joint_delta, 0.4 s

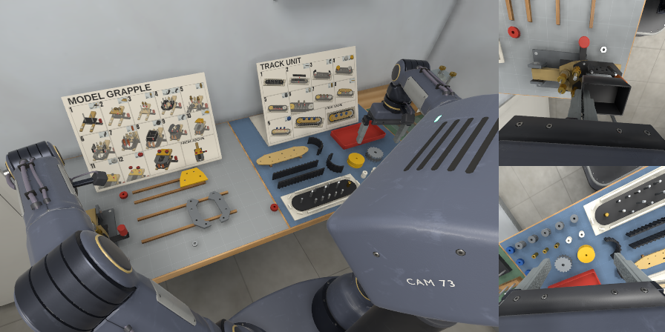R joints 0 12 -28 77 -12 83 -7, 410 -453 162, 0 0 -100, 34 94 0, 110. L joints 4 13 -15 82 -19 78 74, 435 418 132, 0 6 -100, -100 0 0, 2. Torso joints 411. Base. Camera -43 204 749, 61 -29 -73, -39 -92 4

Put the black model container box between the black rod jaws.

L485497499523471480527498 B500500500
